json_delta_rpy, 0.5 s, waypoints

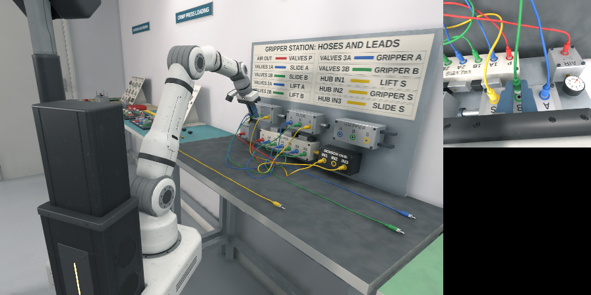R 703 -143 184, 40 -29 -87, 58 81 0, 11. Base. Camera -528 -422 408, 90 32 -30, 34 -94 2

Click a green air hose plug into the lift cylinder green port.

{"arm": {"position": {"x": 13.1, "y": -8.6, "z": 0.7}, "rotation": {"roll": 0.0, "pitch": 0.0, "yaw": 0.7}, "grip": 0.00}, "base": {"forward": 0.4, "left": 0.0, "turn_left": 0.0}}
